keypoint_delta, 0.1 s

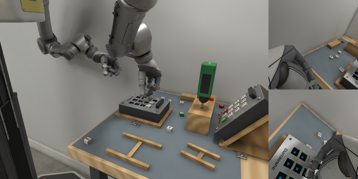R 50 277 630, -4 96 -29, 57 26 78, 3, tips 17 37 122, 19 63 124, 7 48 70, -11 46 62. L -96 250 819, 32 69 -65, -85 -9 -52, 3, tips 17 -36 122, 18 -65 124, 7 -47 81, -11 -44 71. Base. Camera 1230, 0 36 93, 100 -1 0

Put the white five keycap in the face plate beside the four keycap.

R500502501502501502498499495t501506498i500496498m500500501r500500500 L500500500496500498504500502t500501500i500500500m500500500r500500501 B500500500
